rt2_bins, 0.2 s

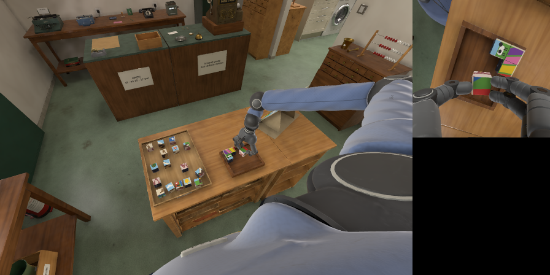R 551 -533 106, 0 0 -100, 98 21 0, 32, tips 0 -28 159, 15 27 160, -15 27 160. Base. Head -28 50. Camera 123 -47 959, 56 -30 -77, -47 -88 0

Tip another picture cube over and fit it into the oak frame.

0 133 128 128 129 128 198 226 128 128 128 128 128 128 128 127 127 128 128 128 128 128
